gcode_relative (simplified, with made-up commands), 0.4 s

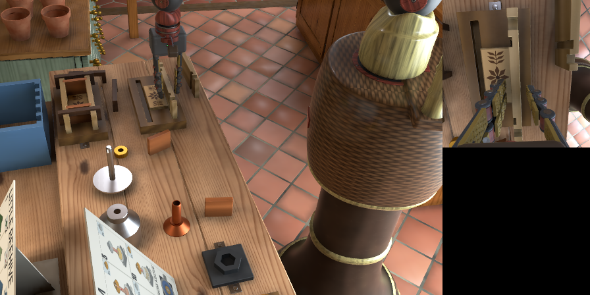R 593 -88 76, 1 0 -100, -93 -37 -1, 34. Base. Camera 362 1116 941, 4 -75 -66, -99 -10 5

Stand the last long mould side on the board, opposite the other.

G91 G1 X-1.1 Y-1.2 Z31.7
